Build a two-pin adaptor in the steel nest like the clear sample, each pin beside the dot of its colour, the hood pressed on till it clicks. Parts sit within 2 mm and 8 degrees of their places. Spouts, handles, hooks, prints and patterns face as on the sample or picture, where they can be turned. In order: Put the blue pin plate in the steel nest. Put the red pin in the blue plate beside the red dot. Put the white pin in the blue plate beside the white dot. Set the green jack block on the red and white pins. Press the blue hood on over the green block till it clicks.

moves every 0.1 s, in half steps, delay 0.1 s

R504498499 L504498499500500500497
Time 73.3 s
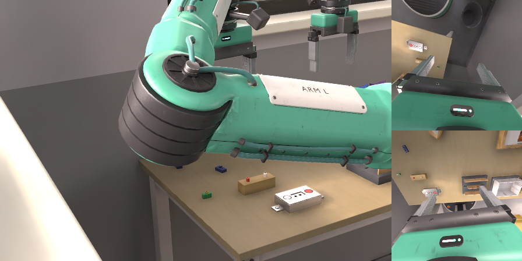C520 R578584576500600500585500553110e669543590 L506573476500600501415500447110e492546387

L503504510
L504514526500500500494e492490523
L505526543500498500500e487490539
L503536560500498500492e484484551
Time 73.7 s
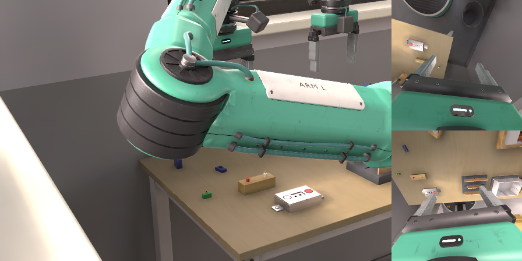C520 R578584576500600500585500553110e669543590 L506576480500600500415501447101e492545389

L503544572501498502500
L506550582501496502492
L505554586
L503554587502496499492e487486588
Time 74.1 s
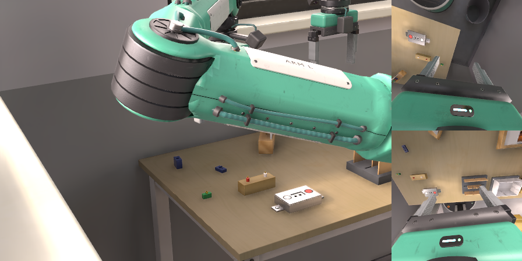C520 R578584576500600500585500553110e669543590 L506587497500600500416500445085e489540403

L503554587
L503554587502498499492
R502498499 L504554589501496502500
L506554588501496502493
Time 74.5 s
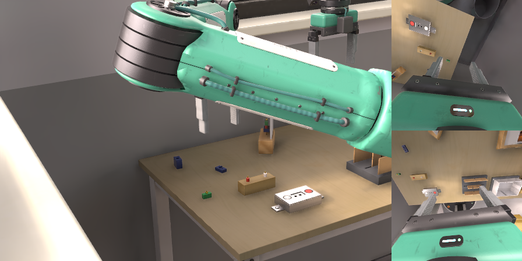C520 R578584576500600500585500553110e669543590 L507600516501600500418500443069e487537422

L504552589e507498598
L501552587502498501492e511504597
L503552587502496501500e513514597
L503554587502496499492e517520597
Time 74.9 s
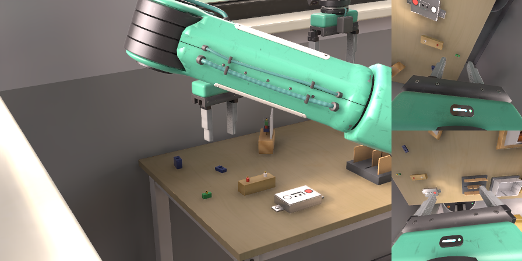C520 R578584576500600500585500553110e669543590 L507612536500600500419500442054e488536444

L502554589500496500500
L502552589501496502492
L502554589
L501554587502498501495
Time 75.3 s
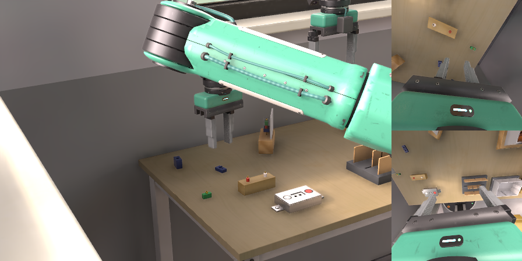C520 R578584576500600500585500553110e669543590 L508625556501600499420500439038e492542465

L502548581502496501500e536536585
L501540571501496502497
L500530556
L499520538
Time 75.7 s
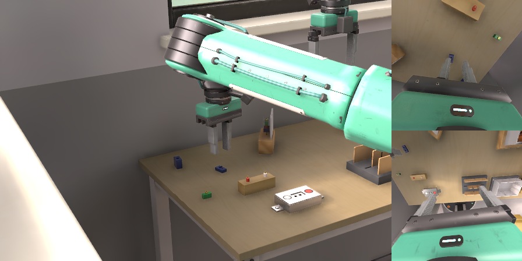C520 R578584576500600500585500553110e669543590 L508636573500600499422500438030e499550483

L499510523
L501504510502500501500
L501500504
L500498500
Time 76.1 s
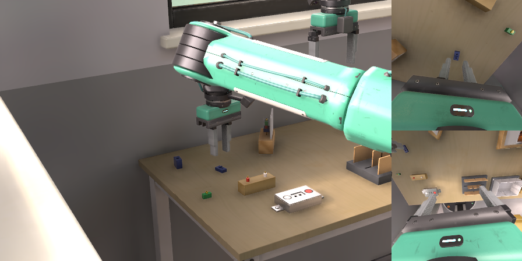C520 R578584576500600500585500553110e669543590 L508639578500600500422500438030e502554488

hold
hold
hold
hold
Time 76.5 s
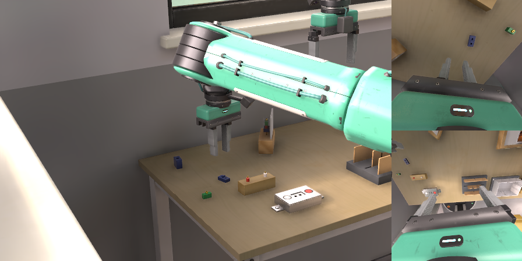C520 R578584576500600500585500553110e669543590 L508639578500600500422500438030e502554488

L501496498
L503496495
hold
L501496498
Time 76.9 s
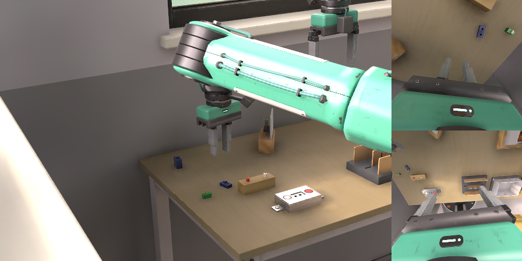C520 R578584576500600500585500553110e669543590 L508638577500600500422500438030e502554488

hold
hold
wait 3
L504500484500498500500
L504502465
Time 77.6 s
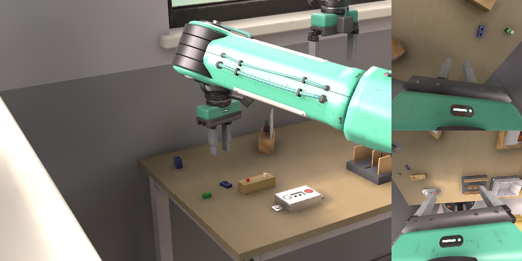C520 R578584576500600500585500553110e669543590 L508638577500600500422500438030e502554488

L505502446500496500500
L508504431500496500500e473482452
L510508422500496500500e472484448
L510512424500494500500e475490451
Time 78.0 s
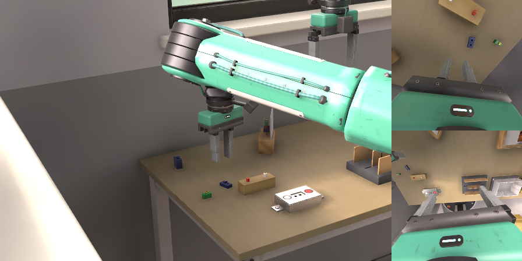C520 R578584576500600500585500553110e669543590 L509639567500600500423500436030e497551479

L507524448
L504532472
L503530489
L501524498
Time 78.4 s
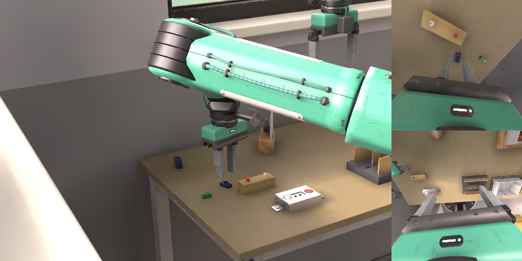C520 R578584576500600500585500553110e669543590 L510645555499600500425500434030e492550471

L502520499
L501518498
hold
L500500500
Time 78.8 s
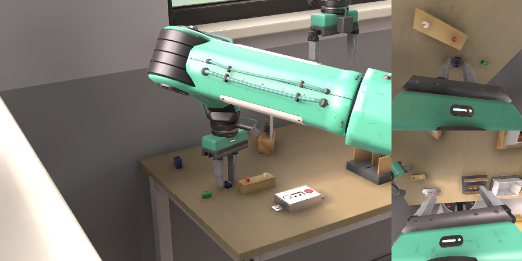C520 R578584576500600500585500553110e669543590 L510650554500600500425500434030e492553472

L502498499500500500495
hold
L502498499500500500495
hold
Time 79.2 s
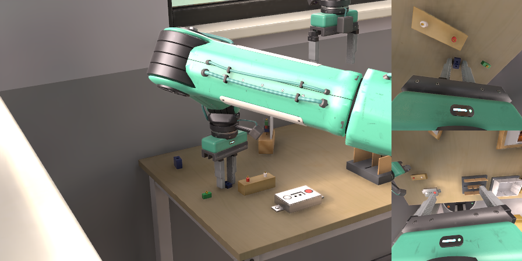C520 R578584576500600500585500553110e669543590 L510650554500600500425500434025e492554472

L502498499500500500495
hold
L502498499500500500495
hold
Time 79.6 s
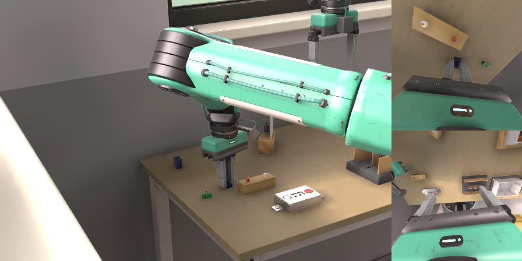C520 R578584576500600500585500553110e669543590 L510650555500600500425500434016e492554472

hold
L501480498
L501462498
L507446496500508500500e502474491
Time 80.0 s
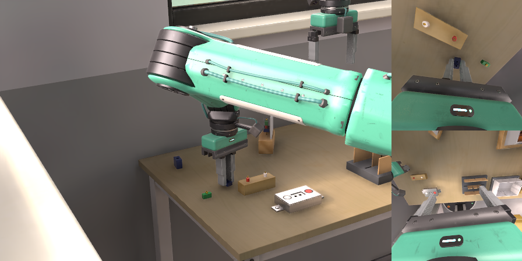C520 R578585576500600500585500553110e669543590 L510648555500600500425500434016e492553472

L514442492500518500500e500472487
L521452485500526500500e501476489
L526470482500532500500
L528482481500536500500
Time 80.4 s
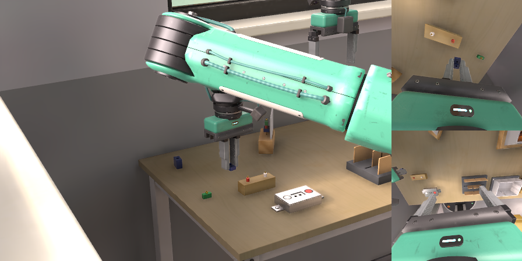C520 R578584576500600500585500553110e669543590 L514637552500600500416500446016e492547468

L526486482500536500500
L526488482500534500500
L528492483500536500500
L530494482499536498500
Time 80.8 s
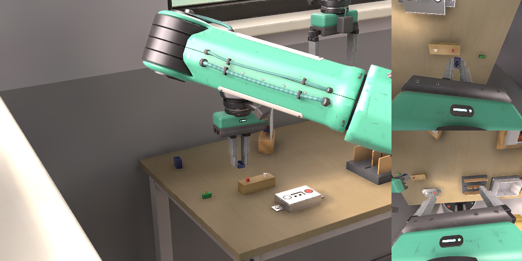C520 R578584576500600500585500553110e669543590 L519635549500600500404500471016e491546466

L530496481498536499500e499498498
L528496481500536500500e502494501
L528496481500534500500
L528498481500534500500
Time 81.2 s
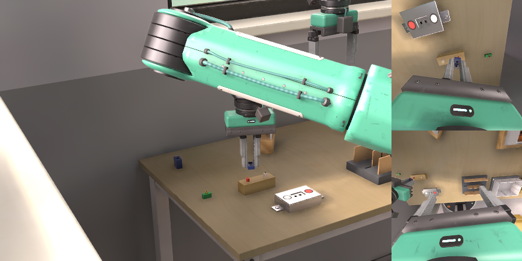C520 R578584576500600500585500553110e669543590 L525634545500600500400500498016e491545464

L528500481500536500500
L530500481500536500500
L530500481500534500500
L528500481500536500500e501500502
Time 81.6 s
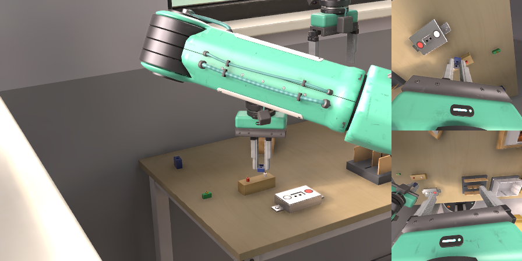C520 R578584576500600500585500553110e669543590 L532634541500600500403500526016e490545464

L528500481499536498500e501500502
L530500481500534500500e501500504
L530500481500534500500e502502506
L528498481500536500500e501502504
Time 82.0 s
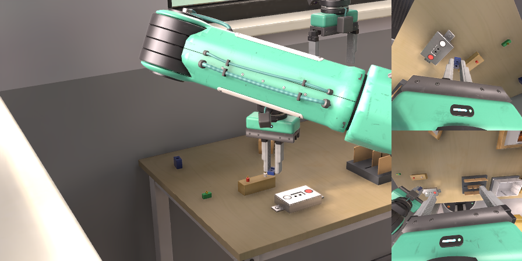C520 R578584576500600500585500553110e669543590 L538635537500600500414500551016e490545463

L528500481500536500500e502502506
L528500481500536500500
L530500481500536500500
L528502481500534500500
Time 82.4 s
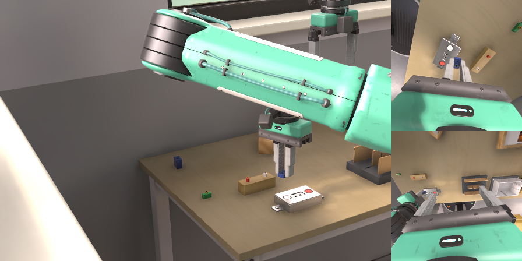C520 R578584576500600500585500553110e669543590 L544635533500600500432500573016e490545464

L526504482500532500500
L523510485500528500500
L519516488498522501500
L512520492500514500500
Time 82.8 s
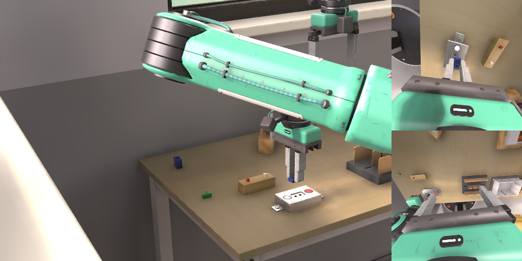C520 R578584576500600500585500553110e669543590 L549637529500600500450500587016e491546465

L506520494500508500500e503508510
L503516497
L502508499
hold
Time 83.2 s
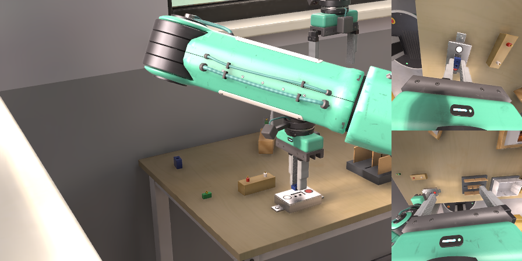C520 R578584576500600500585500553110e669543590 L550641529500600500455500589016e491548467

hold
hold
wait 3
L502508499
L502516499
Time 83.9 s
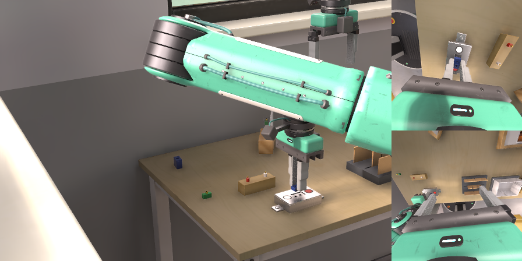C520 R578584576500600500585500553110e669543590 L550642529500600500455500589016e491548467

L502516499
L502510499
L502508499
L502506499
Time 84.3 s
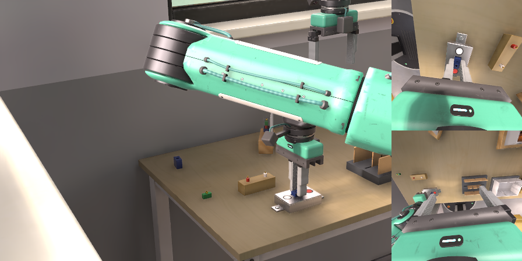C520 R578584576500600500585500553110e669543590 L550645529500600500455500589016e491550468

hold
hold
L500504500
hold
hold
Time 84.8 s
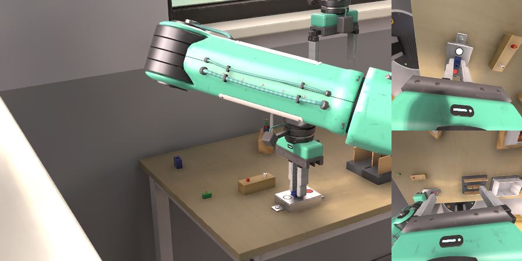C520 R578584576500600500585500553110e669543590 L550645529500600500455500589016e491550468

hold
hold
L502500499500500500513
hold
L502498499
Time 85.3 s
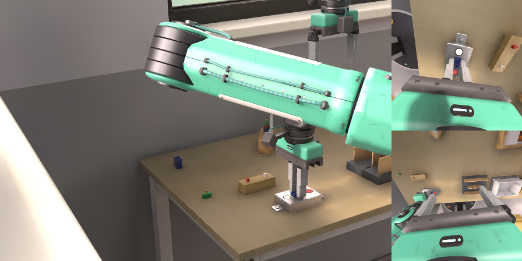C520 R578584576500600500585500553110e669543590 L550646529500600500455500589024e491551468

hold
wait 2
L502480499
L496464501
L477460515
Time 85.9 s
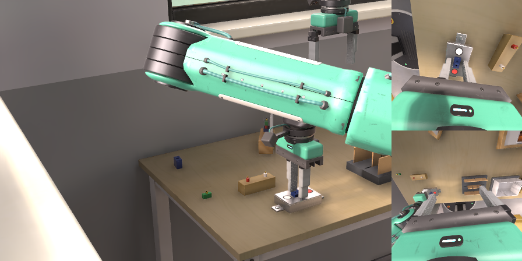C520 R578585576500600500585500553110e669543590 L550644529500600500455500589029e491550468

L455466532500500500497e498486488
L435480547e498496492
L424494554e498508501
L428500553
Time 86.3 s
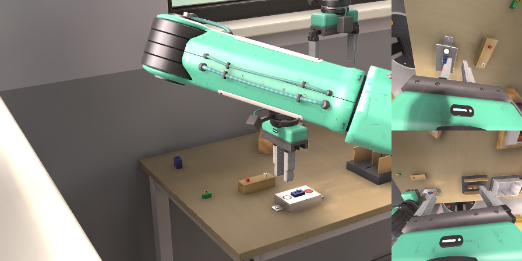C520 R578584576500600500585500553110e669543590 L541637536500600500455500589026e490547465

L442500543
L459498531
L472498519
L486500510
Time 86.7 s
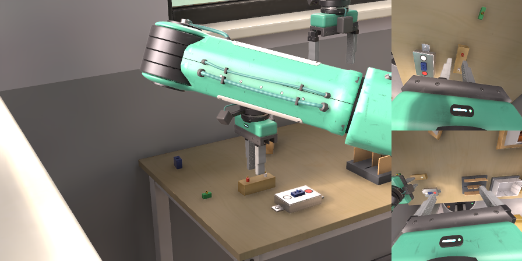C520 R578585576500600500585500553110e669543590 L527638546500600500455500589026e490550466

L493500504
L498498501
hold
hold
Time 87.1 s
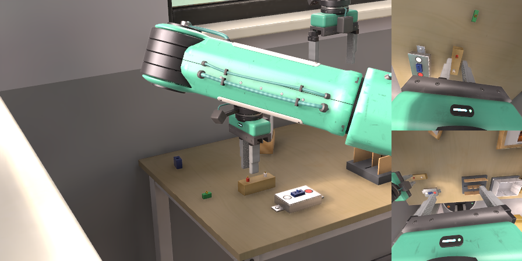C520 R578584576500600500585500553110e669543590 L524638547500600500455500589026e490550466

hold
L502498499
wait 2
L504512499
L504528499
L502530499e501514510
L502522499e503508511
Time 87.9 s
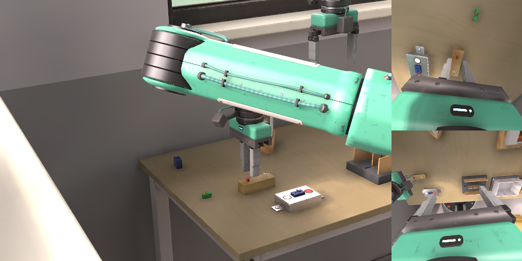C520 R578584576500600500585500553110e669543590 L525641547500600500455500589026e490552467

L502510499
L501502498
L501498498502500499495
hold
